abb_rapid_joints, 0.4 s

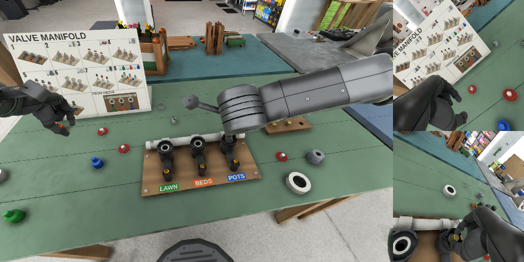R joints 122 35 -108 130 -109 96 -59, 428 -145 77, 2 -3 -100, 87 -49 3, 4, tips 16 33 123, 16 60 125, 6 45 63, -10 43 56, -22 42 50. L joints 104 75 -79 122 73 -78 48, 463 314 123, 0 0 -100, -100 0 0, 11, tips 15 -28 124, 15 -65 125, 6 -44 75, -10 -40 66, -21 -39 60. Torso joints 207. Base. Head -6 41. Camera 140 -7 440, 66 -8 -75, -10 -100 1
T_ROB_R: MoveAbsJ [122.0,35.2,-107.7,129.6,-109.1,95.8,-59.0], vmax, fine, tool0;
T_ROB_R: g_MoveTo 4.3;
T_ROB_R: Set_thumb [15.8,33.2,123.5];
T_ROB_R: Set_index [16.5,60.3,125.2];
T_ROB_R: Set_middle [6.4,44.8,62.9];
T_ROB_R: Set_ring [-10.4,43.2,55.5];
T_ROB_R: Set_little [-22.1,42.1,50.5];
T_ROB_L: MoveAbsJ [104.0,75.1,-79.5,122.3,73.2,-78.3,48.2], vmax, fine, tool0;
T_ROB_L: g_MoveTo 11.4;
T_ROB_L: Set_thumb [15.2,-27.9,124.1];
T_ROB_L: Set_index [15.2,-65.2,125.3];
T_ROB_L: Set_middle [6.1,-43.5,74.8];
T_ROB_L: Set_ring [-9.7,-40.5,66.2];
T_ROB_L: Set_little [-20.8,-38.9,59.7];
Set_torso [207.4];
Set_base [0.0,0.0,0.0];
Set_head [-5.7,41.2];

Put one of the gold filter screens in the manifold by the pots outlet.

T_ROB_R: MoveAbsJ [122.1,35.6,-107.7,129.6,-109.2,95.7,-59.3], vmax, fine, tool0;
T_ROB_R: g_MoveTo 10.9;
T_ROB_R: Set_thumb [15.8,28.9,124.2];
T_ROB_R: Set_index [16.5,62.8,125.2];
T_ROB_R: Set_middle [6.4,44.9,62.9];
T_ROB_R: Set_ring [-10.6,43.5,55.3];
T_ROB_R: Set_little [-21.7,42.0,50.5];
T_ROB_L: g_MoveTo 12.0;
T_ROB_L: Set_thumb [15.3,-27.3,124.5];
T_ROB_L: Set_index [15.0,-65.8,125.4];
T_ROB_L: Set_middle [6.0,-43.4,75.0];
T_ROB_L: Set_ring [-9.7,-40.5,65.4];
T_ROB_L: Set_little [-20.5,-39.0,59.8];
Set_base [-0.2,0.2,0.0];
